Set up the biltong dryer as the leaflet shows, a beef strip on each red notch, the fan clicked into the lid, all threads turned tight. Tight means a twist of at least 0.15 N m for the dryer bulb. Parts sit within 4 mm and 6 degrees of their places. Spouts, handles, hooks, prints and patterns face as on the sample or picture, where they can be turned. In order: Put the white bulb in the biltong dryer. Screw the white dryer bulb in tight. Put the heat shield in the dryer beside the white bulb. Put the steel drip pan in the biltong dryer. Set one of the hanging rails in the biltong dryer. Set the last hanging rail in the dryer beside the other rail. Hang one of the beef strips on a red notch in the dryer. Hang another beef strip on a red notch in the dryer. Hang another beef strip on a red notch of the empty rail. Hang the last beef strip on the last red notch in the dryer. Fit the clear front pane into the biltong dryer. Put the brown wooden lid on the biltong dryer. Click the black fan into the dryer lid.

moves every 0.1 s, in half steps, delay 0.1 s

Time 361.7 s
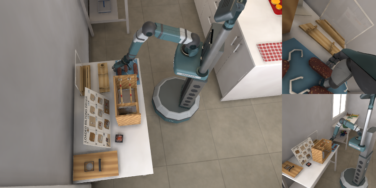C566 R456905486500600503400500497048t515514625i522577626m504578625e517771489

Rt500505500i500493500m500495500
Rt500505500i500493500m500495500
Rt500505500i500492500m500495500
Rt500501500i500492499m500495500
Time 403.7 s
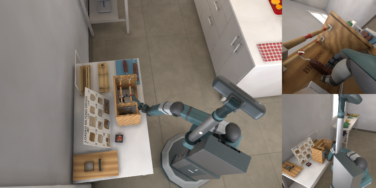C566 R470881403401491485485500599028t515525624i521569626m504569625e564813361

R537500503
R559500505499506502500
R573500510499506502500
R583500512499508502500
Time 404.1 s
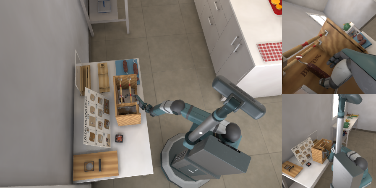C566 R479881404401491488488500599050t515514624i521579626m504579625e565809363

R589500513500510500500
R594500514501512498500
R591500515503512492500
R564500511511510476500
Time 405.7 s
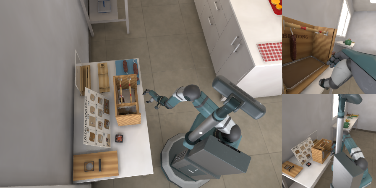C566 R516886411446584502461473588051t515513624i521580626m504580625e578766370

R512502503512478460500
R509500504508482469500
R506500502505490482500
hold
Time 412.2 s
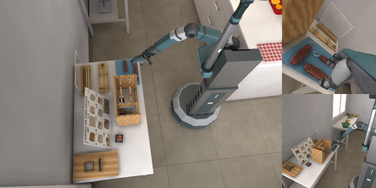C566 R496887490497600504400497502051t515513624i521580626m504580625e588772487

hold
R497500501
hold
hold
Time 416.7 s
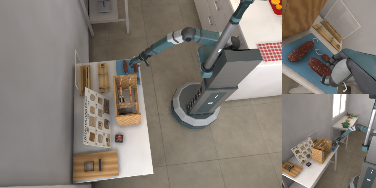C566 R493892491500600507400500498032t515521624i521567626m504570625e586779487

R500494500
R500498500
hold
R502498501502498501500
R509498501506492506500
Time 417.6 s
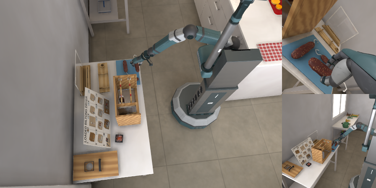C566 R496890491492598515401494488032t515521624i521567626m504570625e588774486

R557494501536468526500
R558494502538470525500
R557494501538472525500
R551494503537476524500
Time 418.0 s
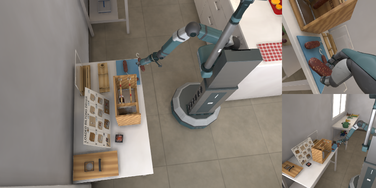C566 R507888492468588535409482462032t515521624i521567626m504570625e590767486

R544496503532480521500
R531498504524486514500
R519498503516492508500
R511500502507496504500
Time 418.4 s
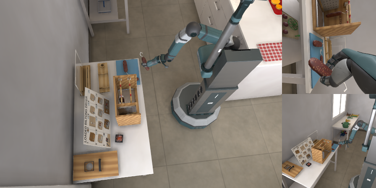C566 R516886493450572548419480444032t515521624i521567626m504570625e590767485

hold
R500500500500500500500
hold
hold
B494500500
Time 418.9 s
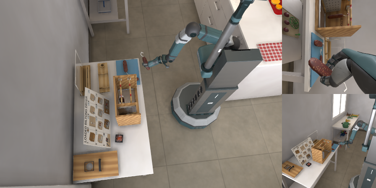C566 R517886493447569549421481442032t515521624i521567626m504570625e590767485

B484500500
R501498498 B472500500
B461500501
B451500501
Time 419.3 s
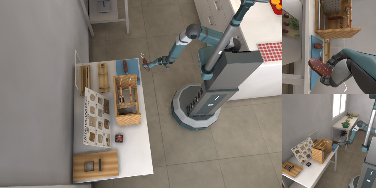C566 R517886487448569549420481443032t515521624i522567626m504570625e591767479

B443500501
B438500501
B435500501
B433500501
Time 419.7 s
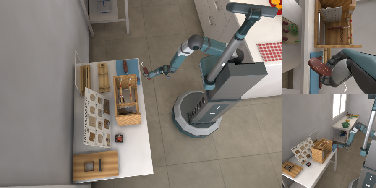C566 R519886460448569549420481443032t515521624i521567626m504570625e592767449

B434500500
B438500500
B443500500
B450500500
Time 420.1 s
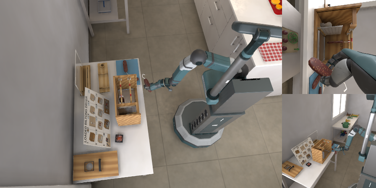C566 R520886433448569549420481443032t515521624i522567626m504570625e594767422

B458500500
B469500500
B481500500
B492500500
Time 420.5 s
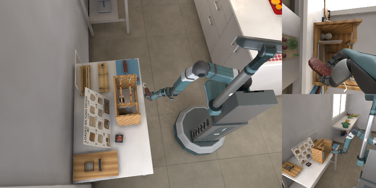C566 R521886416448569550420481443032t515521624i522567626m504570625e595767408

hold
hold
hold
hold
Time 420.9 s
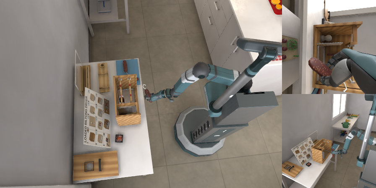C566 R521886415448569549421481442032t515521624i521567626m504570625e595767407

R496500502507496504500t502514497i499491498m501497500 B500500500
R489502505517492511500
R483504508528488516500
R477504509536486521500
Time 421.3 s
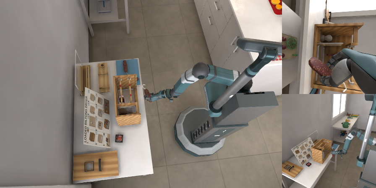C566 R520886416444564552423481439032t515521624i521568626m504570625e594769407

R475506510541486525500
R472506510545488527500
R469506511547490526500
R471508512547492526500
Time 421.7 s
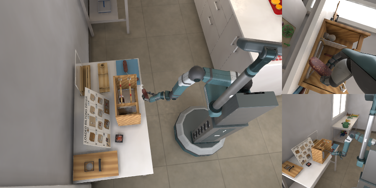C566 R514886418430537561432489428032t516522624i521568626m505570626e590780407

R473508511544496524500
R477506509537498520500
R484502506528500516500
R491502503517500511500
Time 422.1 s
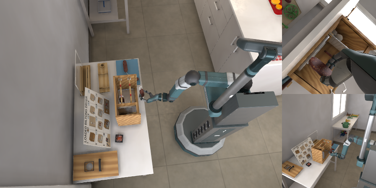C566 R508886421424504565435501424032t516522624i521568626m505570626e588794408

R494502501508500506500
hold
hold
hold
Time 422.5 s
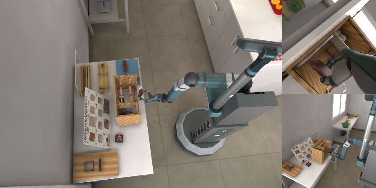C566 R506886421424494564435504424032t516522624i521568626m505570626e588799408

hold
R478498497501500498500
R453498495504498498500
R435498493
R428498493503498499500
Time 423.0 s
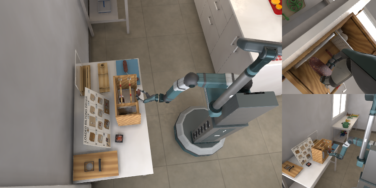C566 R497886420423494564436506424032t516522624i521568626m505570626e588801407

R440500494
R459498492
R480498494
R493498496
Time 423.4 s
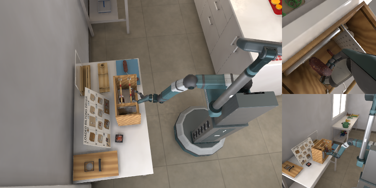C566 R488886420423493563436507423032t516522624i521568626m505570626e588805407

hold
Rt500513497
hold
hold
hold
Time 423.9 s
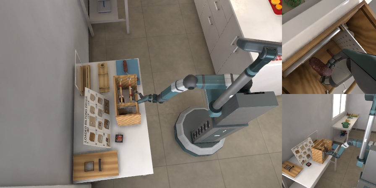C566 R488886419423493563437507423032t515522624i521568626m505570626e588805407

R501498498
R501498498500500500500
hold
hold
R487502487499498502500
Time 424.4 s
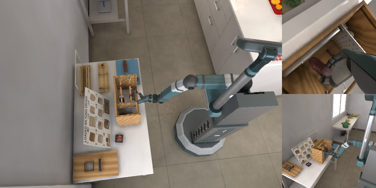C566 R488886419423493563437507423032t515522624i521568626m505570626e588805406

R477500473499496502500
R477486473502496501500
R486468481
R492454487500498500500
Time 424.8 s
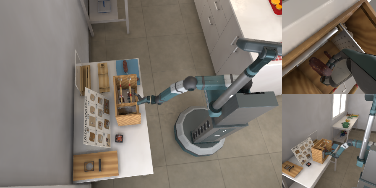C566 R484884415421492561438507421032t515522624i521568626m505570626e588807405

R497454493
R506464506
R513480516496502502500
R513498516490502508500
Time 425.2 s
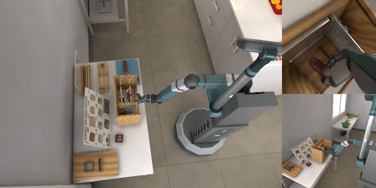C566 R484876415421493561438505421032t515522624i521568626m505570626e588797404

R508510510485502512500
R502516504488500511500
R499516502489500509500
R500512500
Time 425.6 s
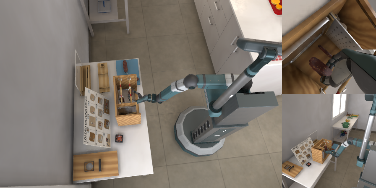C566 R485878416422493562438495422032t515522624i521568626m505570626e588801405

hold
hold
hold
Rt500506499i500495499m500498499
Rt501500500i500499500m500499500
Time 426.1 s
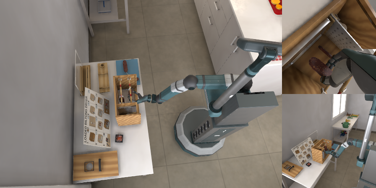C566 R485879416422493562438492422032t515522624i521568626m505570626e588804405

Rt500498500i500502500m500502500
Rt500496500i500505500m500505500
Rt499494500i500511500m500509500
Rt499494500i500510499m500506500
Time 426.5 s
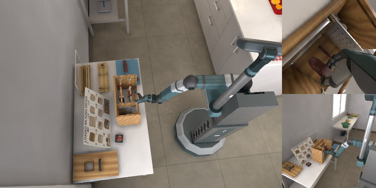C566 R485879416422493562438492422042t515517624i521573626m505575626e588804405

Rt500498500i500505499
hold
Rt500502500i500499500
Rt500501500
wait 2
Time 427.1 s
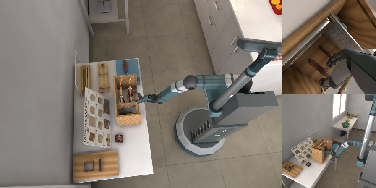C566 R485879416422493562438492422047t515516624i521578625m505578626e588804405

R521500490500498500500
R545502479
R570500481494498501500
R581500493484498502500
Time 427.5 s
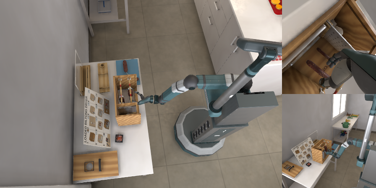C566 R494880413421494561440491421047t515516624i521578625m505578626e588800404

R558500502458498501500
R526500508432496501500
R506498509420496502500
R501500510417496503500
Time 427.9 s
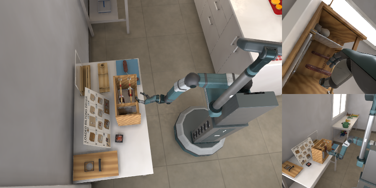C566 R501881413420515557441464428047t515516624i521578625m505578626e588795405

R500500512415496502500
R497500512414498503500
R498500513415498506500
R498504513415498506500
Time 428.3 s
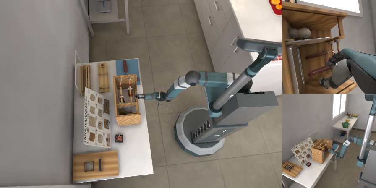C566 R501882415417546533445423468047t515516624i521578625m505578626e588794409

R500506512415498506500
R498506513416498507500
R500506514415498509500
R500508514415498509500
